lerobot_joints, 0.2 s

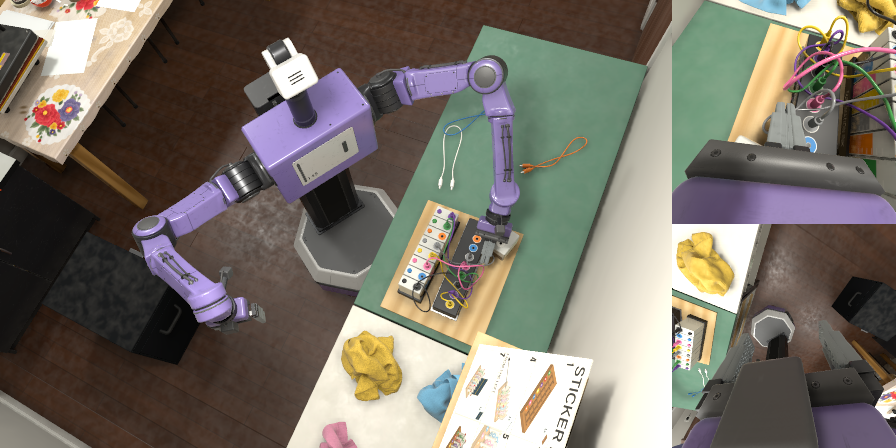R joints 154 66 52 91 -8 -147 101, 441 -419 1209, 0 0 -100, -36 -93 0, 94. L joints 125 51 21 100 16 -20 87, 576 245 896, 46 -59 -67, -79 -62 0, 1. Torso joints 749. Base. Camera 901 -167 2490, -39 6 -92, 51 84 -17
{"right_j1.pos": 154.4, "right_j2.pos": 66.4, "right_j3.pos": 51.8, "right_j4.pos": 90.9, "right_j5.pos": -7.6, "right_j6.pos": -146.6, "right_j7.pos": 100.9, "right_grip.pos": 100, "left_j1.pos": 125.0, "left_j2.pos": 50.9, "left_j3.pos": 20.5, "left_j4.pos": 100.3, "left_j5.pos": 16.3, "left_j6.pos": -19.9, "left_j7.pos": 87.3, "left_grip.pos": 1, "t1.pos": 749.4, "forward.pos": 0.0, "left.pos": 0.0, "turn_left.pos": 0.0}

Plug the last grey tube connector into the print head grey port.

{"right_j1.pos": 154.4, "right_j2.pos": 66.4, "right_j3.pos": 51.8, "right_j4.pos": 90.9, "right_j5.pos": -7.6, "right_j6.pos": -146.6, "right_j7.pos": 100.9, "right_grip.pos": 100, "left_j1.pos": 124.9, "left_j2.pos": 50.9, "left_j3.pos": 20.6, "left_j4.pos": 100.3, "left_j5.pos": 16.3, "left_j6.pos": -19.9, "left_j7.pos": 87.3, "left_grip.pos": 15, "t1.pos": 749.4, "forward.pos": -0.1, "left.pos": 0.0, "turn_left.pos": 0.0}
